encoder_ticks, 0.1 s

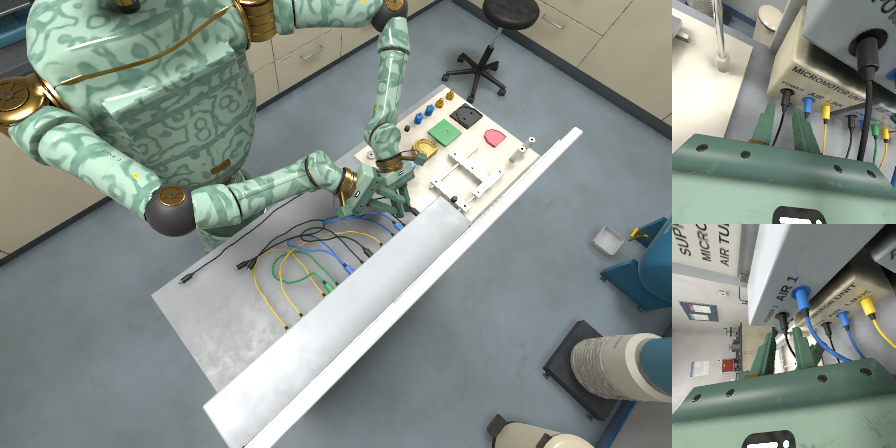R joints 88 -12 -106 71 27 -52 -14, 560 241 181, 73 57 -38, 2 -57 -82, 25. L joints 95 61 -123 107 27 -35 -67, 561 302 75, 73 -18 -66, 1 -96 27, 25. Torso joints 367. Base. Camera 718 -128 855, -29 31 -91, 67 75 4
3049,1913,845,2859,2350,1459,1893,25,3131,2739,647,3261,2354,1654,1282,25,367,0,0,2048

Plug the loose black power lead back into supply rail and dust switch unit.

3050,1934,867,2973,2441,1252,1933,25,3164,2795,638,3342,2388,1588,1285,25,367,0,0,2048
